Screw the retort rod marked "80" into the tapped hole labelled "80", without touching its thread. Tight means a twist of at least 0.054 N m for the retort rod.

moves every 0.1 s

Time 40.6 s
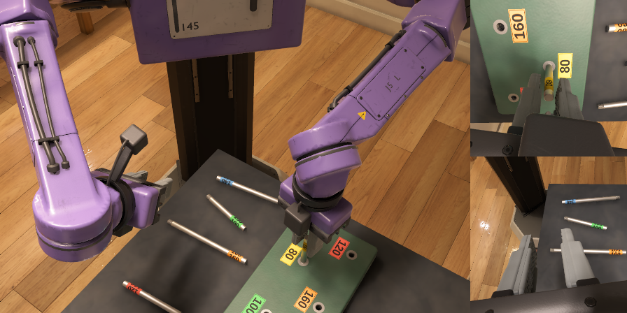C550 R468652369525565571594501466030e429587404 L525677357500600500425500566020e577608421

L500499500501432500500
L500499500500432500500e491483502
L500500500500433499500
L500500500500433499500e489483503
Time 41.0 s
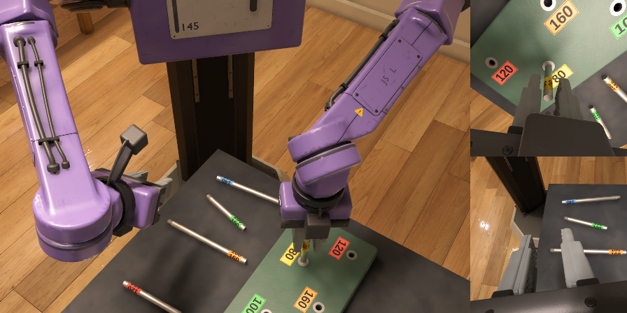C550 R468652369525565571594501466030e429587404 L525677357500600500400500499020e574601422

L501499500500433500500
L500499500500432500500
L500499501500432500500e485482504
L500500500500432500500
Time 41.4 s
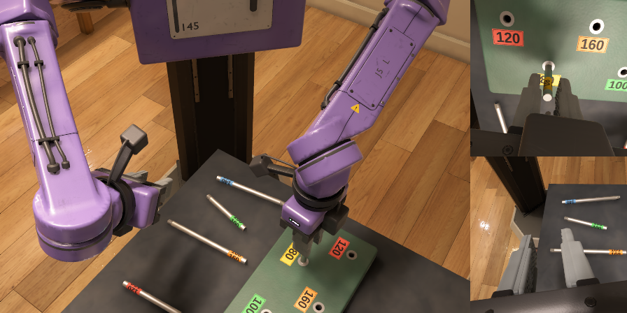C550 R468652369525565571594501466030e429587404 L525677357500600500442500419020e568595424

L500500500500437500500
L500499500500456500500e489490502
L500499500500478500500
hold
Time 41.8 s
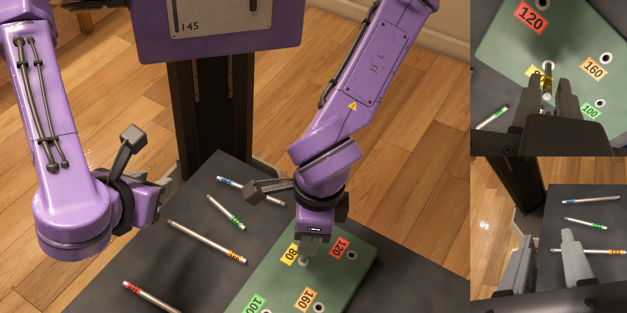C550 R468652369525565571594501466030e429587404 L525677357500600500488500401020e564591425

L501500500500499500480
hold
hold
hold
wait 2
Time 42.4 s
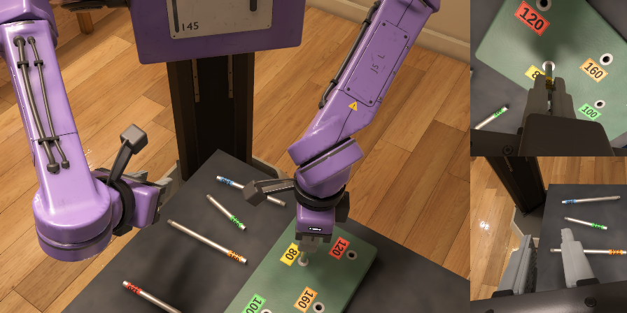C550 R468652369525565571594501466030e429587404 L525677357499600500488500401008e564591425

L500500500500525500500
L500500500500550500500e513513496
L500500500500567500500
L500500500500571501500e518520495
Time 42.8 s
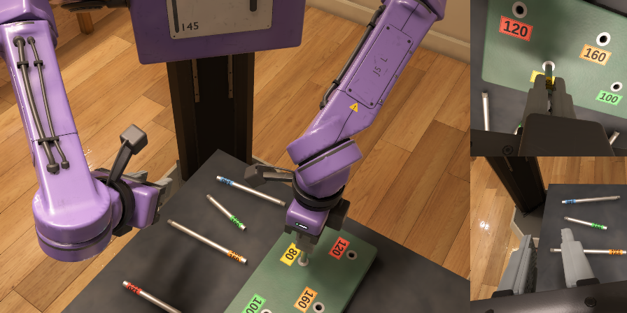C550 R468652369525565571594501466030e429587404 L525677357500600500444500417009e568594424

L500500500500572501500
L500500500500573501500e516522496
L500500500500573501500
L500500500500573501500e514522497
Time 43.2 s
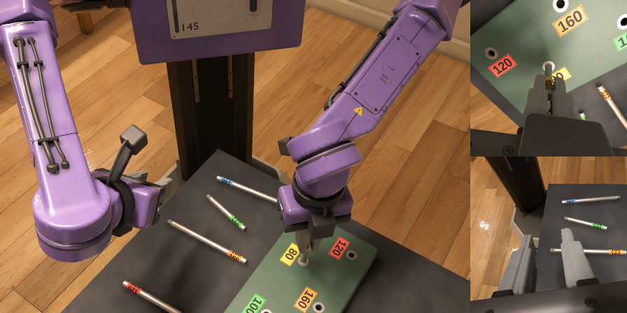C550 R468652369525565571594501466030e429587404 L525677357500600500400500492009e573601422

L500500500500573500500
L500500500500572500500e510522497
L501500500500572500500
L501500500500572501500e509522498
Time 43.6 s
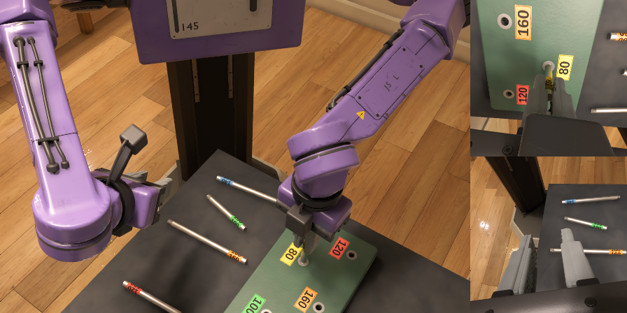C550 R468652369525565571594501466030e429587404 L525677357500600500432500573009e577608421

L501500500500573501500
L501500500500573501500e506521498
L501500500500573501500
L501500500500573500500e504520499
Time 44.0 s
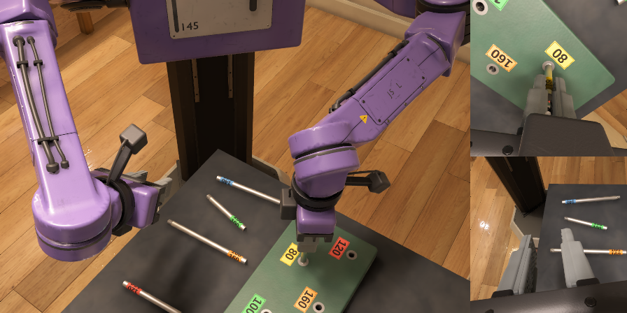C550 R468652369525565571594501466030e429587404 L525677357500600501514499599009e579615421

L501500499500573500500
L501500499500572501500e502520499
L501500499500572501500
L501500499500573501500e502521500
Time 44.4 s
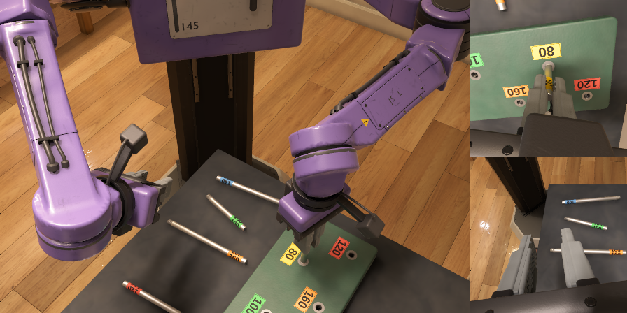C550 R468652369525565571594501466030e429587404 L525677357500600501586500551009e580622420

L501500499499573501500
L501500499499573501500e499521499
L500500499499572501500
L500500499500573500500e496519499
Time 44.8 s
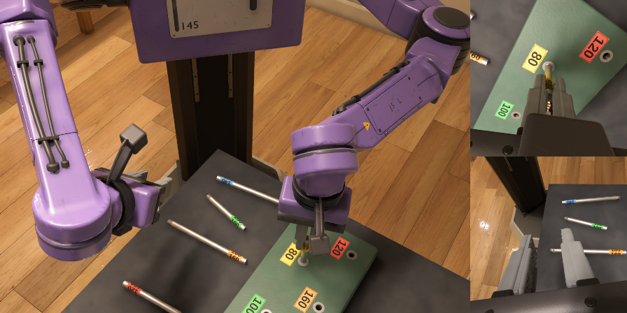C550 R468652369525565571594501466030e429587404 L525677357500600501593501464009e580629420

L500500499500573501500
L500500499500569501500
L500500499499548501500e498512500
hold
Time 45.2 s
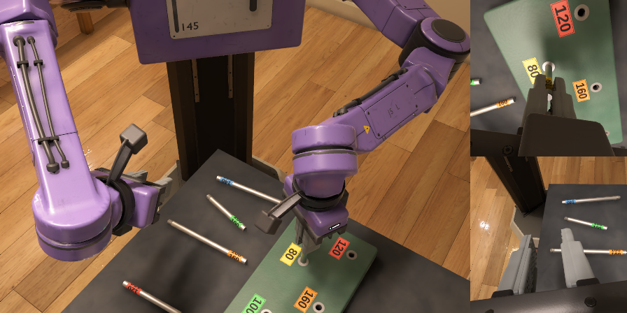C550 R468652369525565571594501466030e429587404 L525677357500600501538501408009e579634420

L499500499
L499500499500501500500
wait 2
L500500500500500500500
hold
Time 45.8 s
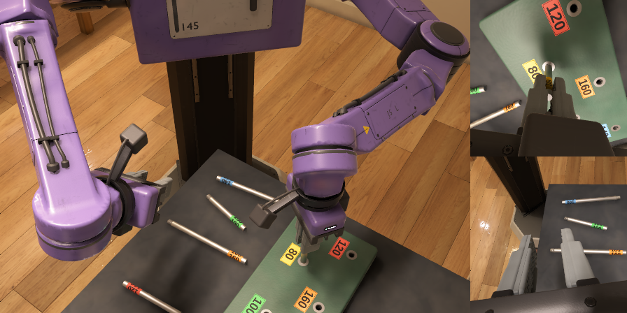C550 R468652369525565571594501466030e429587404 L525677357500600500532500405009e579635420

hold
hold
L500500499500476500511
L499500499500453500500e502489500
L498500500500437500500
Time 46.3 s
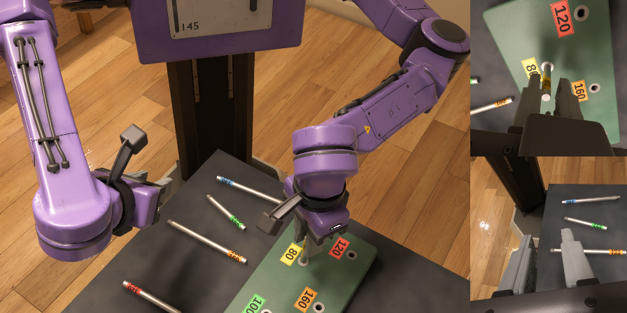C550 R468652369525565571594501466030e429587404 L525677357500600500554500416020e579633420

L498500501500434500500e502486500
L499499501500433500500
L500500501500433500500e502485500
L501500500500433500500
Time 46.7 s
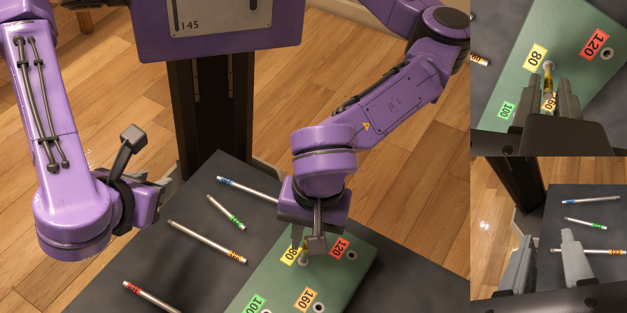C550 R468652369525565571594501466030e429587404 L525677357500600500598500482020e580627420

L500500500500433500500e500483500
L500499500500433500500
L500499500500433500500e499485500
L500499500500433500500
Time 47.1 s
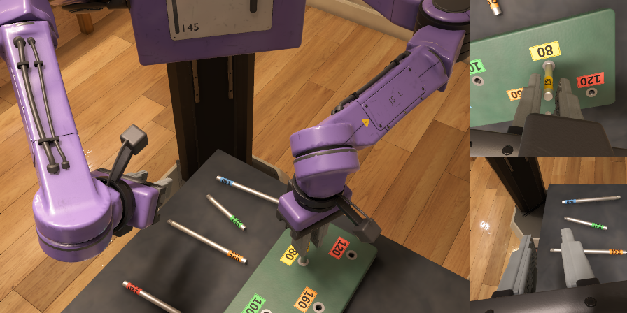C550 R468652369525565571594501466030e429587404 L525677357500600500580500560020e580621421

L500500500501433500500
L500500500501433500500e497483501
L500499500501433500500
L500499500500433499500e496485501
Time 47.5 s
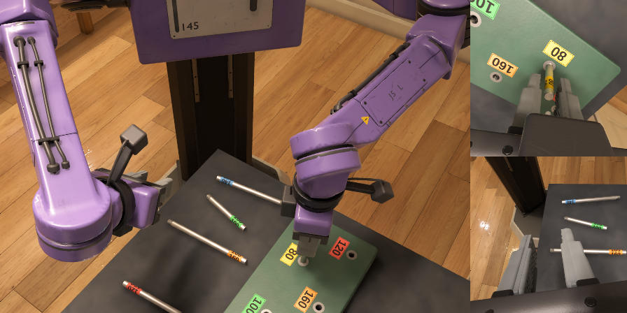C550 R468652369525565571594501466030e429587404 L525677357499600500510500599020e579615421

L500500500500433499500
L500500500500433499500
L500500500500433500500e494482502
L500499500500433500500
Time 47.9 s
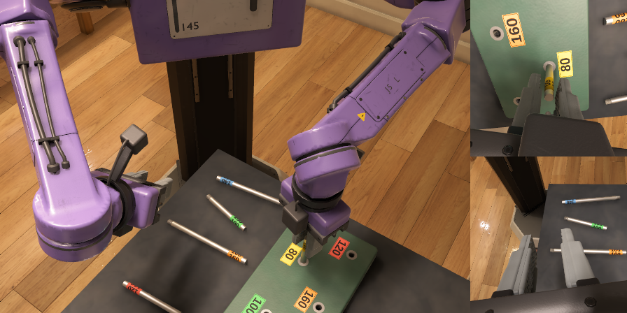C550 R468652369525565571594501466030e429587404 L525677357500600500433500575020e577608421

L500499501500433500500e493484502
L500499501500433500500
L500500500501433500500
L500500500501433500500e488483502
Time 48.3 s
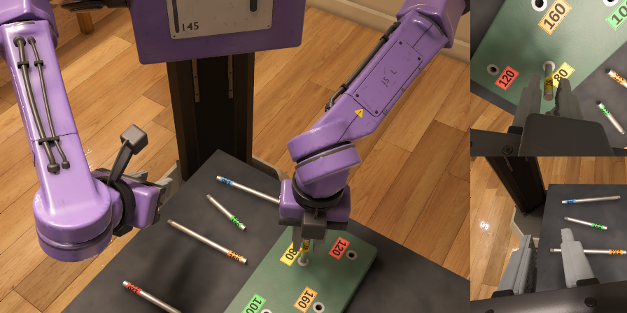C550 R468652369525565571594501466030e429587404 L525677357500600500400500502020e574602422

L501499500500433500500
L500499500500433500500e488483503
L500499500500437500500
L500500500500456500500
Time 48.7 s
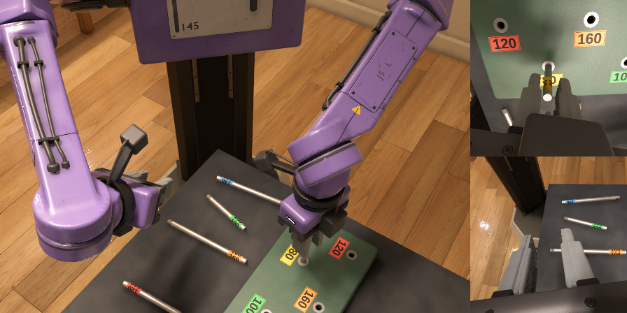C550 R468652369525565571594501466030e429587404 L525677357499600501430500428020e569596423

L500500500500478500500
hold
L500499500500499500480
hold
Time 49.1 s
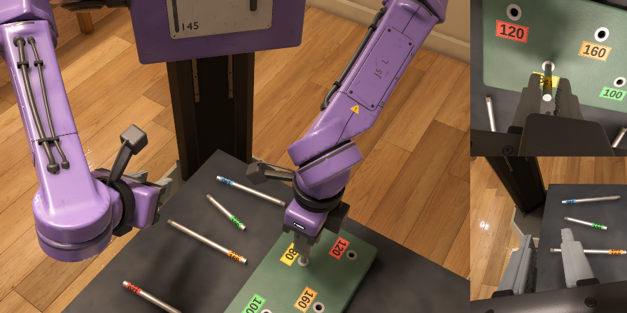C550 R468652369525565571594501466030e429587404 L525677357499600501446500416011e567594424

hold
hold
hold
hold
L500500500500525500500e508509498
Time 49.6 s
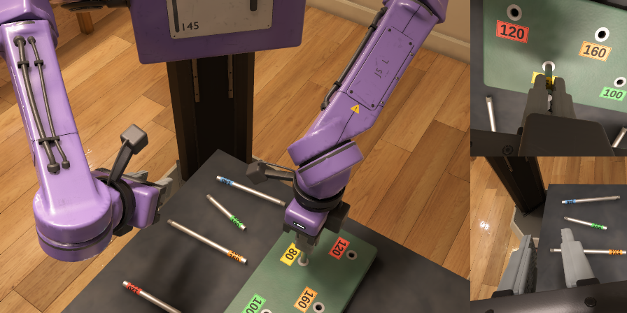C550 R468652369525565571594501466030e429587404 L525677357499600501444500417008e567594424

L500500500500550500500
L500500500500567500500e516520497
L500500500500571501500
L500500500500572501500e515521497
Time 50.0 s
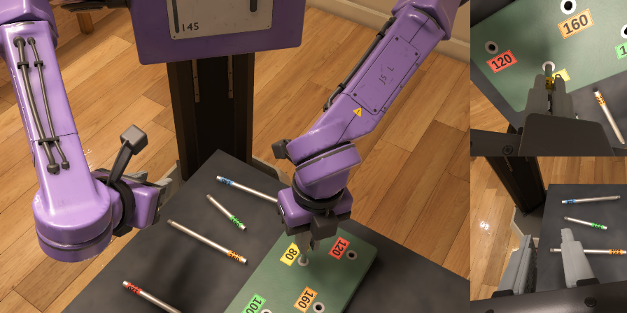C550 R468652369525565571594501466030e429587404 L525677357500600501402500481008e572600423

L500500500500573501500
L500500500500573501500e511521497
L500500500500572501500
L501500500500572501500e510522498
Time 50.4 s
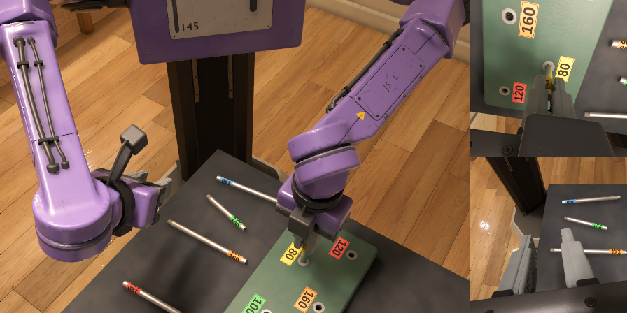C550 R468652369525565571594501466030e429587404 L525677357500600501424499565008e576607421

L501500500500572501500
L501500500500573501500e508521499
L501500500499573501500
L501500500500573501500e505520499
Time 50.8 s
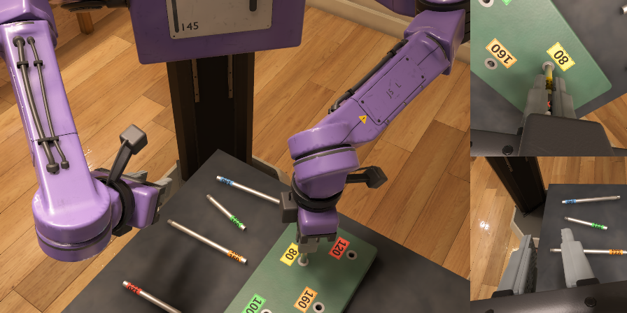C550 R468652369525565571594501466030e429587404 L525677357500600500503500600008e579614421

L501500500500572501500
L501500499500572501500e503520499
L501500499500573501500e502520499
L501500499500573501500
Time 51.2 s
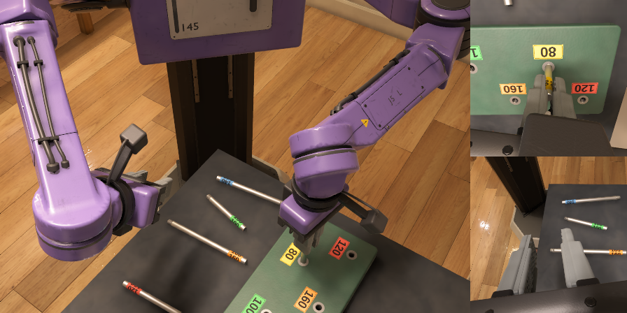C550 R468652369525565571594501466030e429587404 L525677357500600501580500560009e580620420

L501500499499573501500e502521499
L501500499499572501500
L501500499499572501500e499521499
L500500499499572500500
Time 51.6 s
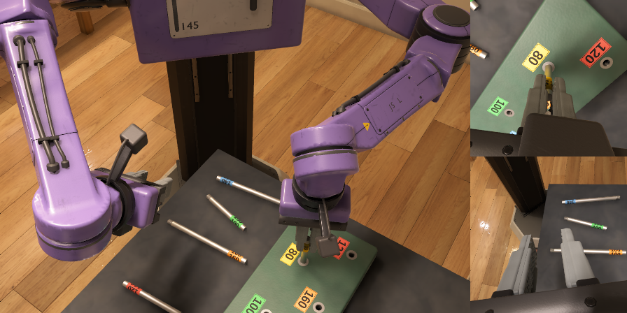C550 R468652369525565571594501466030e429587404 L525677357500600501597501475009e580627420

L500500499499573500500e497518499
L500500499500573501500
L500500499500569501500e496519500
L500500499500548501500
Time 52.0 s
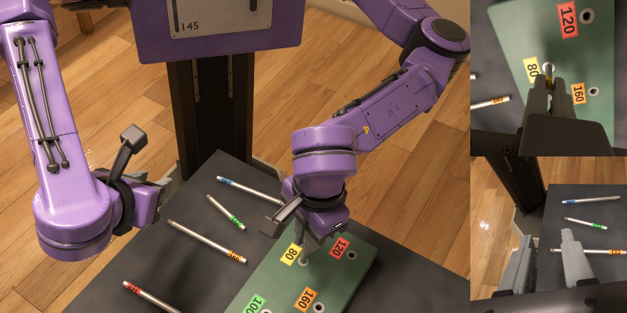C550 R468652369525565571594501466030e429587404 L525677357500600501544501410009e579633420

hold
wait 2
L499500499500500500500
L500500500
hold
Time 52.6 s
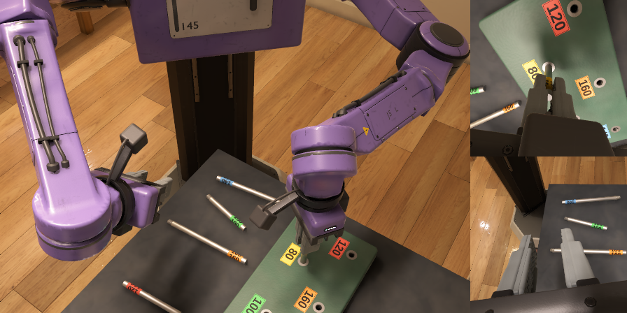C550 R468652369525565571594501466030e429587404 L525677357500600500532500405009e579635420

hold
hold
L500500499500478500511
L499500499500456500500e502489500
L498500500500441500500
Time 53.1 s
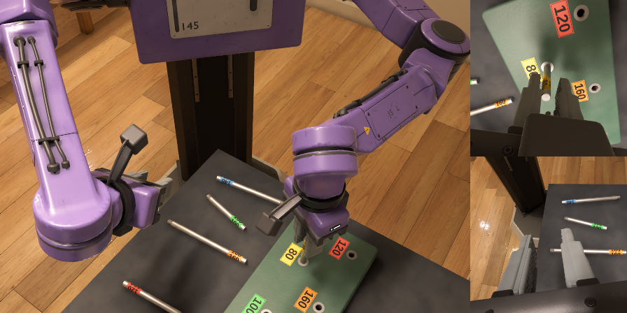C550 R468652369525565571594501466030e429587404 L525677357500600501553500415020e579633420

L498499501500437500500e502487500
L499499501500436500500
L500500500500436500500
L501500500500436500500e503486500
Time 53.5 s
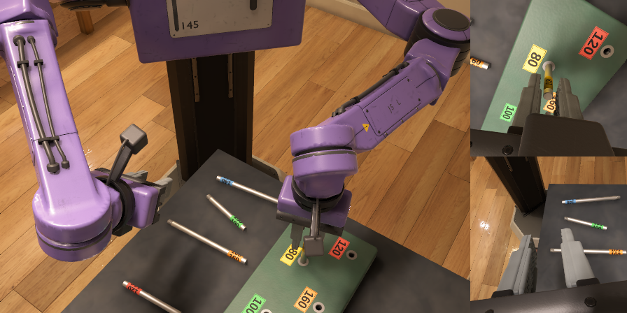C550 R468652369525565571594501466030e429587404 L525677357500600501597500477020e580628420

L501500500500436500500
L500500500500436500500
L500499500500437500500e499483500
L500499500500437500500
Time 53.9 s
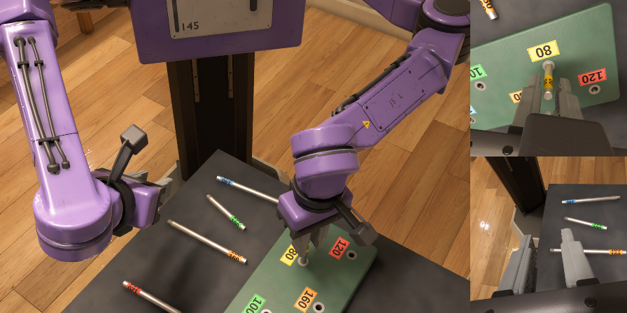C550 R468652369525565571594501466030e429587404 L525677357499600500585500553020e580622420

L500499500501437500500e498486500
L500499500501436500500
L500500500501436499500e496485500
L500500501500436499500
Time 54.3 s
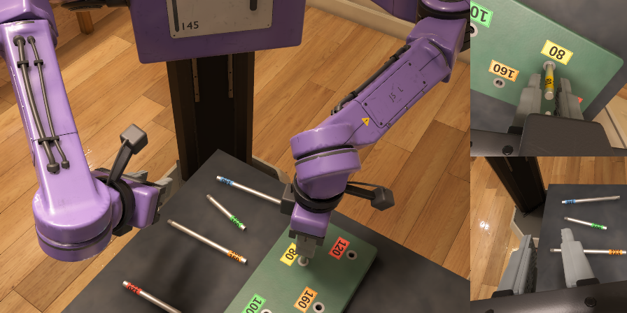C550 R468652369525565571594501466030e429587404 L525677357499600501523500597020e579616421

L500500500500437499500e496485501
L500499500500437500500
L500500500500436500500e495485501
L500499500500436500500
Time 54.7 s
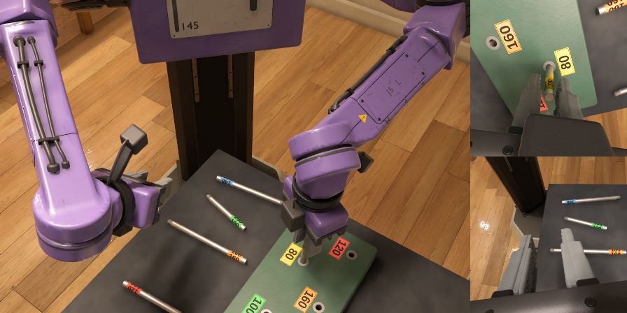C550 R468652369525565571594501466030e429587404 L525677357500600500448500585020e578610421

L500500500501436500500
L500499500501437500500e492483502
L500499500500437500500
L500500501500436499500e492485502
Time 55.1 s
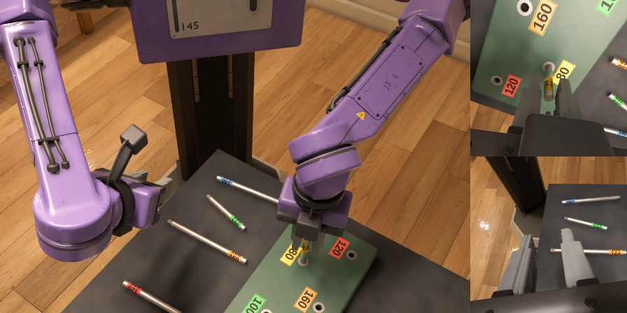C550 R468652369525565571594501466030e429587404 L525677357499600501403499523020e575604422

L500500501500436499500
L500500500500436500500
L500499500500437500500e489483503
L500499500500437500500
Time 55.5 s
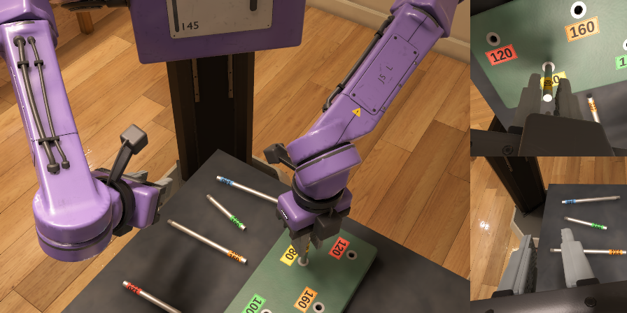C550 R468652369525565571594501466030e429587404 L525677357500600500415500447020e571598423

L501500500500440500500
L501500500500458500500e491490502
L500499500500479500500
hold
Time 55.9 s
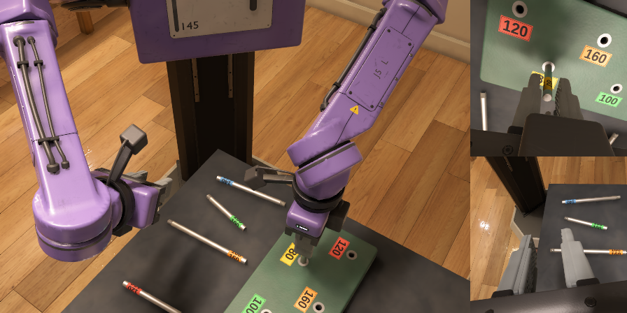C550 R468652369525565571594501466030e429587404 L525677357500600500456500410020e568594423

L500499500500499500480
L500500500
hold
hold
hold
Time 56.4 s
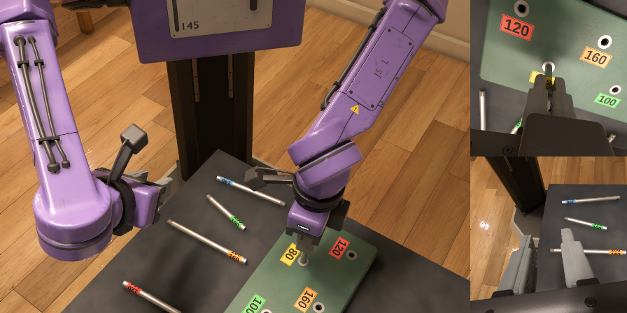C550 R468652369525565571594501466030e429587404 L525677357500600500457500410009e568594423

L500500500
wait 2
L500500500500523500500
L500500500500546500500e511513497
L500500500500562500500
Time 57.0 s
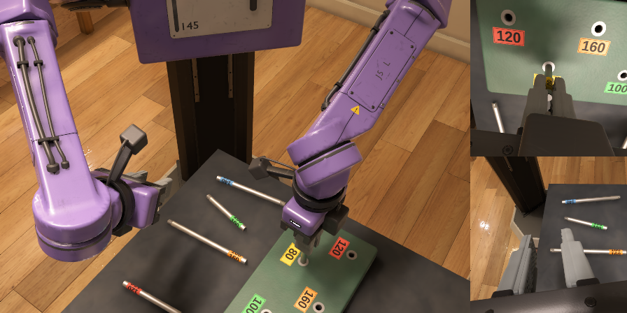C550 R468652369525565571594501466030e429587404 L525677357500600500429500429009e569595423

L500500500500566501500e515519497
L500500500500567501500
L500500500500568501500e513521497
L500500500500568500500
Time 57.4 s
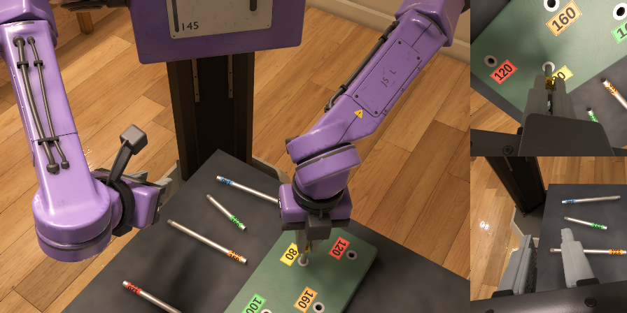C550 R468652369525565571594501466030e429587404 L525677357500600500400500505009e574602422

L500500500500567501500e511522497
L500500501500567501500
L501500500500567501500
L501500500500567500500e506518498
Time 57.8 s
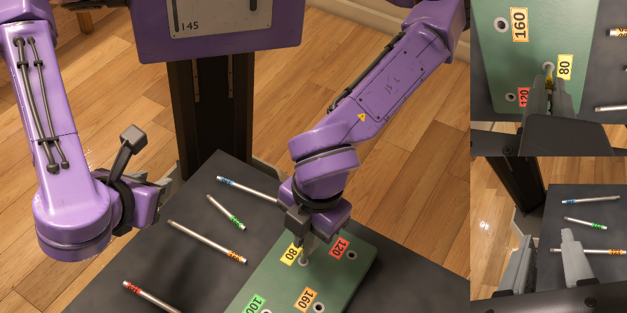C550 R468652369525565571594501466030e429587404 L525677357500600501436499577009e577608421

L501500500500567500500
L501500500500567501500e506519499
L501500500500567501500
L501500500500567501500e505521499
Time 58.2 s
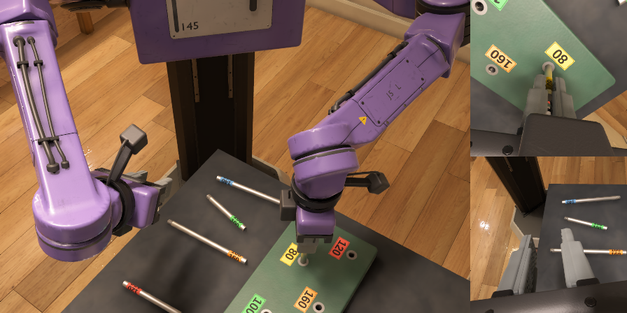C550 R468652369525565571594501466030e429587404 L525677357500600501513499599009e579615421

L501500500500568501500
L501500499500568501500
L501500499500567501500e502518500
L501500499500563501500
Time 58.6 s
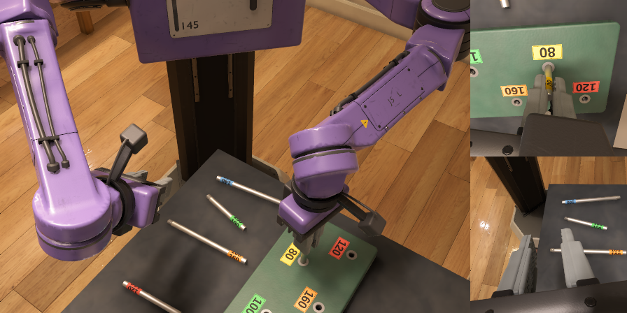C550 R468652369525565571594501466030e429587404 L525677357500600501582500557009e580621420

L501500499500560501500
Re501500500 L501500499499557501500e500515500
L501500499499557500500
L500500499499557500500e499517500
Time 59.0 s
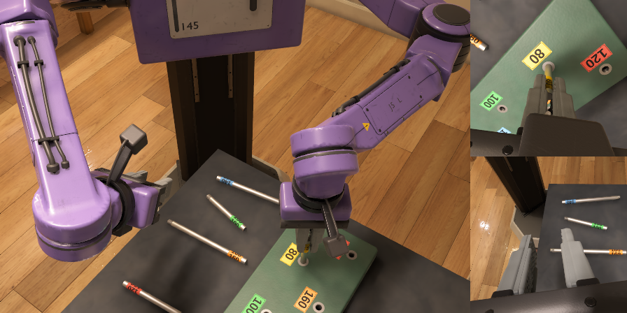C550 R468652369525565571594501465030e429587404 L525677357500600501599500490009e580627420

L500500499500554500500
L500500500500537501500
L500500500500519501500
hold
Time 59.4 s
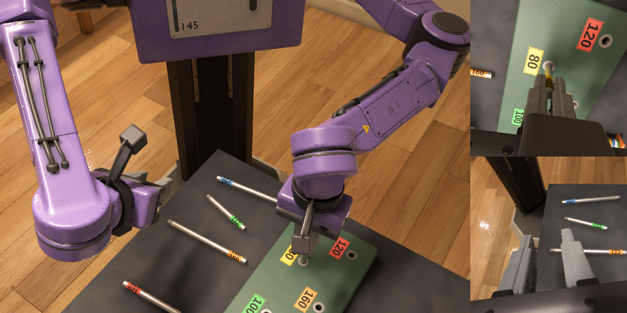C550 R468652369525565571594501466030e429587404 L525677357499600500587501450009e580630420

hold
L501500500500500500500
L501500500500500500521
L500500501
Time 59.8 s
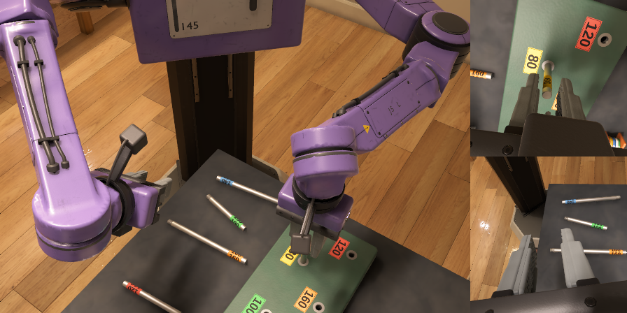C550 R468652369525565571594501466030e429587404 L525677357500600500586501450030e580630420

L499499501500500501522
L499490503
L500480506500500500515
L503471518e512486505
